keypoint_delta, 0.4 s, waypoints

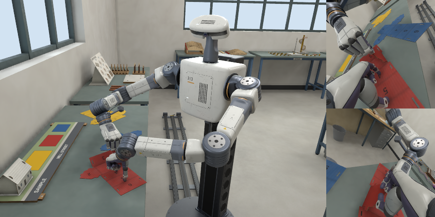R -207 606 1013, 3 100 -3, 63 -4 -78, 4, tips 14 34 106, 18 61 108, 6 43 74, -10 40 66, -21 39 60. L -173 658 914, -1 100 0, 61 0 -79, 45, tips 12 -6 123, 16 -89 124, 6 -43 75, -10 -40 66, -21 -39 60. Base. Camera 673, 1 36 93, 100 -2 0

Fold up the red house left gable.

R469519475496501503502500496t502499501i500500500m500500500r500500500l500500500 L501513498504499496499500503t499503500i500500501m500500500r500500501l500500499 B500500500
